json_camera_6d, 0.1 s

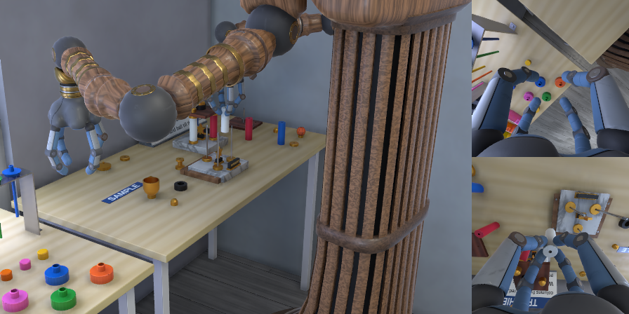R -38 -172 2262, -2 93 38, -95 10 -29, 23, tips 0 -22 178, 21 0 178, 0 21 178, -21 0 177. L -401 16 1575, -2 93 37, 63 -27 72, 69, tips 0 45 179, 44 0 179, 0 -44 179, -44 0 179. Base. Camera 874, 2 -93 -37
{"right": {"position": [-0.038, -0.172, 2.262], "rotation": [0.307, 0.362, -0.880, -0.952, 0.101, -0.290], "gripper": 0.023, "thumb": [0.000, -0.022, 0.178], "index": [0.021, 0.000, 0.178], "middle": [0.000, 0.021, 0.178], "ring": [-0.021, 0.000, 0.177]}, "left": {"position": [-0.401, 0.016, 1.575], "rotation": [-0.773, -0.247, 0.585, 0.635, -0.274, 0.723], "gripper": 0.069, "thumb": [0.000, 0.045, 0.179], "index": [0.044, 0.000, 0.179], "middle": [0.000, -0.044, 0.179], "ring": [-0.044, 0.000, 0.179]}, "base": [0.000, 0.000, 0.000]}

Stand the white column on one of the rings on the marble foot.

{"right": {"position": [-0.060, -0.192, 2.221], "rotation": [0.332, 0.353, -0.875, -0.943, 0.108, -0.314], "gripper": 0.008, "thumb": [0.000, -0.009, 0.172], "index": [0.004, 0.000, 0.168], "middle": [0.000, 0.003, 0.167], "ring": [-0.004, 0.000, 0.168]}, "left": {"position": [-0.401, 0.016, 1.574], "rotation": [-0.773, -0.249, 0.584, 0.635, -0.273, 0.723], "gripper": 0.070, "thumb": [0.000, 0.045, 0.179], "index": [0.045, 0.000, 0.179], "middle": [0.000, -0.045, 0.179], "ring": [-0.044, 0.000, 0.179]}, "base": [0.000, 0.000, 0.000]}
